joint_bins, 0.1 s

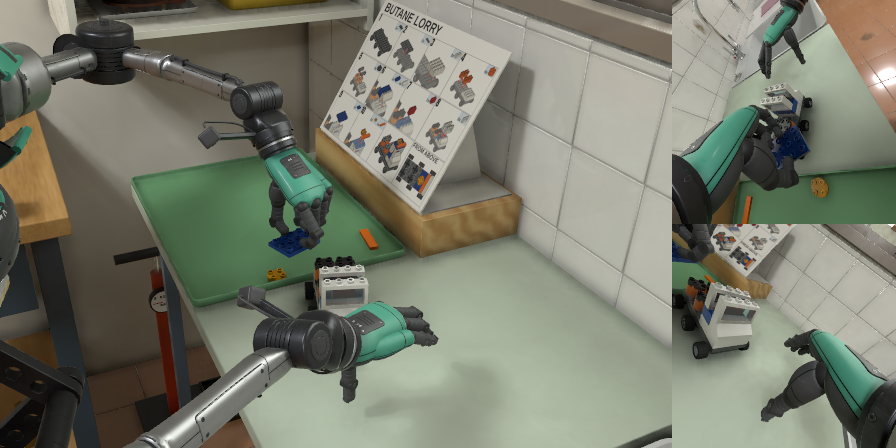R joints 65 55 -73 106 -127 28 -153, 567 -95 63, 26 29 -92, 77 52 38, 96, tips 15 -12 123, 21 106 124, 4 106 125, -13 107 122, -28 104 102. L joints 92 62 -90 111 93 -51 -10, 486 147 102, 0 0 -100, -56 83 0, 20, tips 17 -22 107, 17 -69 108, 6 -44 67, -10 -42 59, -22 -40 54. Torso joints 266. Base. Camera 391 -802 674, 14 86 -49, 99 -16 1

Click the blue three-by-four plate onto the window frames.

128 128 128 128 128 128 128 255 128 128 128 128 128 128 128 128 128 128 128 128 128 128 128 127 110 134 110 142 117 103 13 128 128 128 128 128 128 128 128 127 128 128 128 128 128 128 128 128 128 128
